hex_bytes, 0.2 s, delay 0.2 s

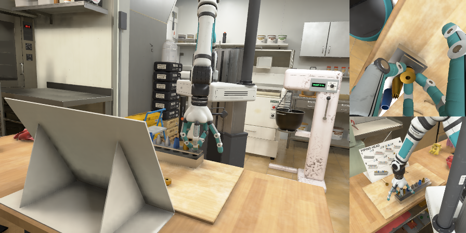R 94 272 868, 0 100 0, -71 -1 -70, 23, tips 0 -18 146, 88 -28 145, 12 16 146, -11 17 146, -95 -31 143. Base. Camera 361, 1 19 98, 100 -6 0

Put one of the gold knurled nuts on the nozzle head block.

8018007FC80080080BD6E8007E780680080080080C80D8057F9813806800800800800800800
